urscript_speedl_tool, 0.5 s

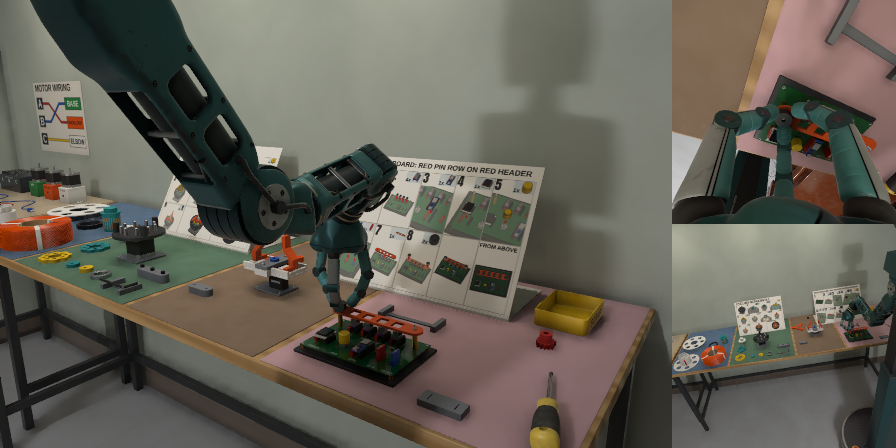R 3 351 874, 1 100 0, 73 -1 -69, 19, tips 0 -16 152, 17 10 153, -16 9 152. Base. Camera 414, 0 24 97, 100 2 0

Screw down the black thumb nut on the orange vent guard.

speedl(in_tool([0.000, -0.001, -0.001, 0.01, 0.00, 1.60]), a=5)
rq_move(251)
set_thumb([0.000, 0.000, 0.000])
set_index([0.000, 0.000, 0.000])
set_middle([0.003, 0.001, -0.003])
set_base([0.001, 0.000, 0.002])
